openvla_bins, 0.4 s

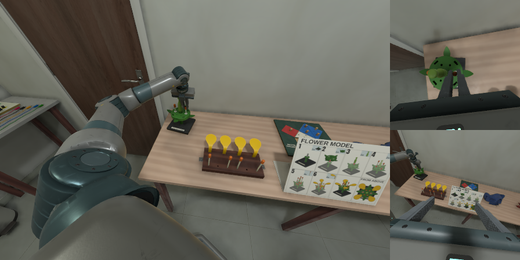R 467 78 -32, 4 -10 99, 100 1 -4, 128. L -63 -155 872, 3 42 91, 99 12 -9, 13. Base. Head 39 44. Camera 1514, 0 -72 -70

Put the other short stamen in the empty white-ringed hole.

128 128 128 128 128 128 255 129 128 129 128 128 128 0 128 128 128 128 128
